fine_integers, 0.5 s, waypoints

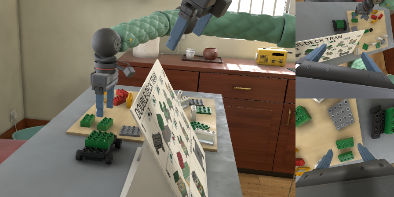R 943 -13 73, 0 -1 -100, 39 92 0, 77. L 789 305 349, 26 -43 -87, -67 -73 16, 110. Base. Camera 996 1032 440, -17 -94 -30, -99 16 5
94288,-1285,7313,6325,30740,-83,7750,78889,30536,34879,25921,-9454,5725,11000,0,0,0

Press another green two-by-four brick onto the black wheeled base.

94424,-1401,2987,6611,30747,0,7750,78940,30549,34835,25924,-9457,5722,11000,0,9,6
